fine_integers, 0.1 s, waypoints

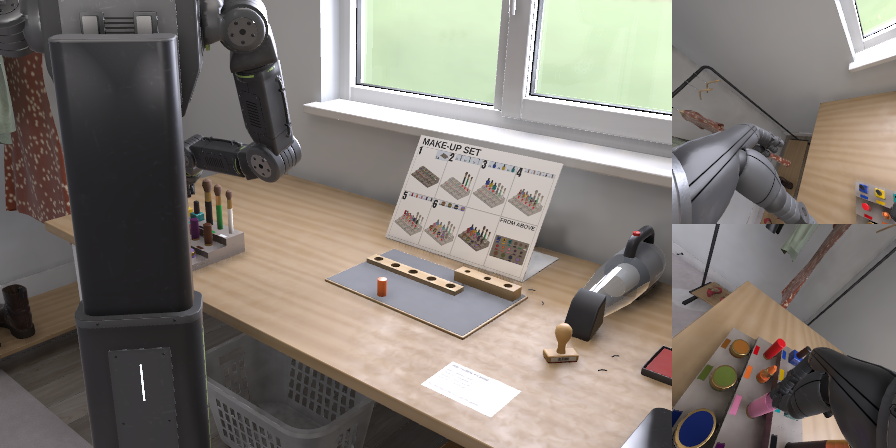R 479 -40 867, -1 0 -100, 92 38 -1, 0, tips 12 35 104, 19 39 104, 5 41 105, -8 34 49, -18 34 45. L 547 31 1350, 0 0 -100, -100 0 0, 81, tips 13 10 103, 18 -89 104, 3 -90 105, -11 -90 102, -24 -88 86. Base. Camera -1330 -223 1511, 92 -12 -36, -13 -99 0
47928,-4021,86714,-17412,-26091,122,0,1170,3492,10440,1905,3921,10447,519,4108,10463,-824,3405,4924,-1781,3377,4470,54730,3119,134994,22200,-22212,-52,8060,1267,1035,10330,1773,-8903,10426,334,-8952,10525,-1053,-9010,10210,-2365,-8787,8574,0,0,0

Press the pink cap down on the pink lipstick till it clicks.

47802,-3994,87589,-17416,-26105,101,0,1269,3887,10342,2001,3967,10445,496,3947,10402,-834,3413,4910,-1783,3433,4464,54676,3118,135033,22216,-22217,-28,8060,1267,1035,10330,1773,-8903,10426,334,-8952,10525,-1053,-9010,10210,-2365,-8787,8574,-33,52,0
